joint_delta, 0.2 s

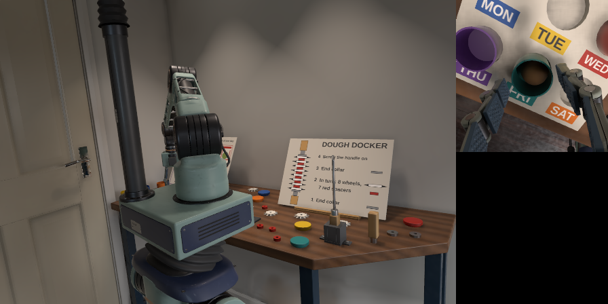R joints -59 59 10 68 -11 53 21, 302 567 82, 1 0 -100, 76 -64 0, 66. Torso joints 391. Base. Camera -416 -619 472, 65 74 -17, 74 -67 -8

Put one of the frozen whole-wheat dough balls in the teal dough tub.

R502500500501500500498460 B500500500
